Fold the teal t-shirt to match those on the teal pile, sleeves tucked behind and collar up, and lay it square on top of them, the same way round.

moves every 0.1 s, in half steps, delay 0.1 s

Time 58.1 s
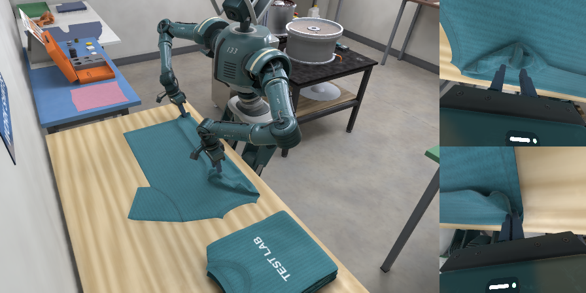C538 R462735616537593493452525584002e436643683 L506724500518598510451500587030e558647459

L516500510496500507500
L505500503
hold
hold
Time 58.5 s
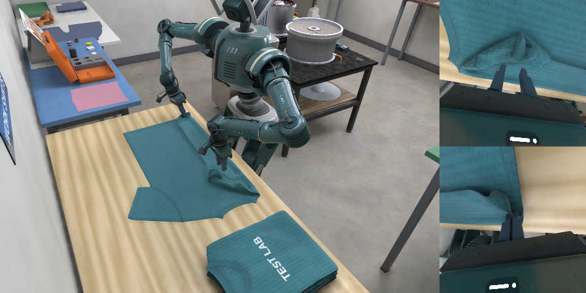C538 R462735616537593493452525584002e436643683 L510723502512599507451500587030e563646459

L493502504
L484504508500500500503
L479508511
L476510513500500502500
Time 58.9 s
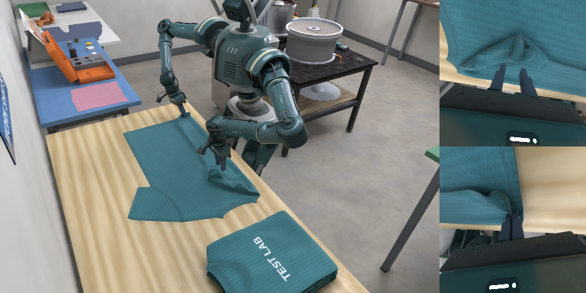C538 R462735616537593493452525584002e436643683 L509724503512599507451500587033e561647459

L476514513
L479518511500500502504
L481522510500500502500
L486524509498500501500
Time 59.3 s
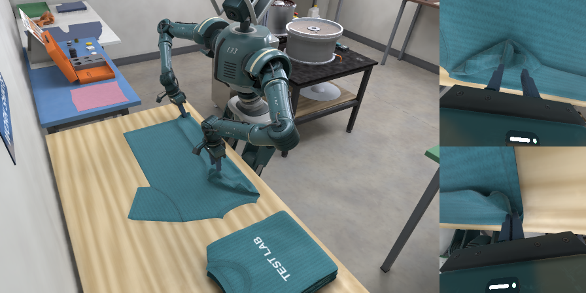C538 R462735616537593493452525584002e436643683 L504727506511599506451500587037e554650459

L490526508498500501500e481510502
L493528504500500502503e485508503
L496526501
L498520501500500502500
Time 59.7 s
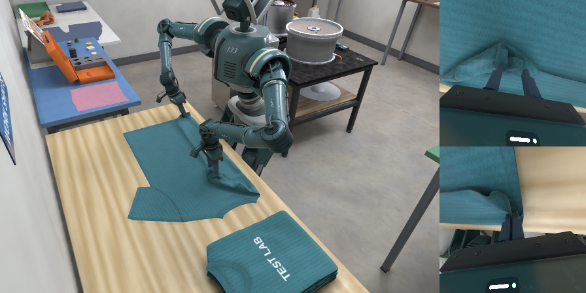C538 R462735616537593493452525584002e436643683 L501733507510599505451500587040e550652460

L500512502
L500504500
hold
L500500500500500500492
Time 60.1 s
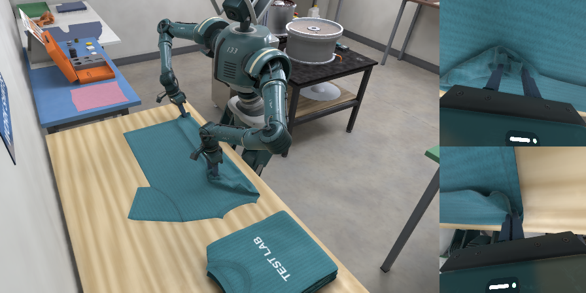C538 R462735616537593493452525584002e436643683 L501736507509599505451500587040e549654460

L500500500
hold
hold
L500500500500500500493
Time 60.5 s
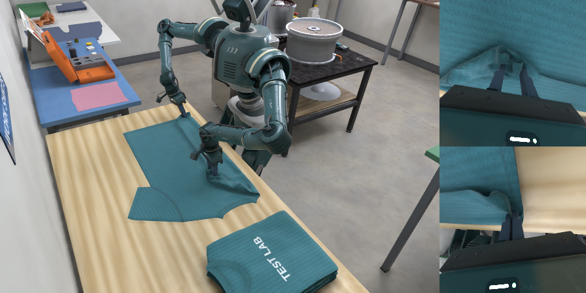C538 R462735616537593493452525584002e436643683 L501736507509599505451500587032e549653460

hold
hold
hold
L500500500500500500494
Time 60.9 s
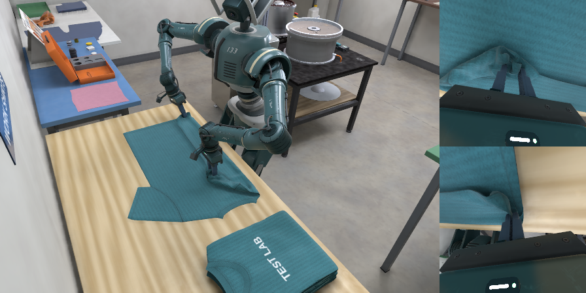C538 R462735616537593493452525584002e436643683 L501736507509599505451500587025e549653460

hold
hold
hold
L500500500500500500494
hold
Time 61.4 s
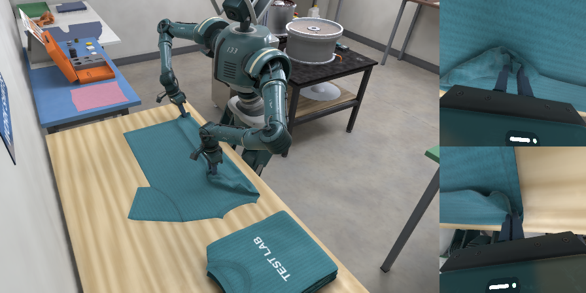C538 R462735616537593493452525584002e436643683 L501735507509599505451500587015e549653460

hold
hold
L500500500500500500493
L500500500500500500493
hold
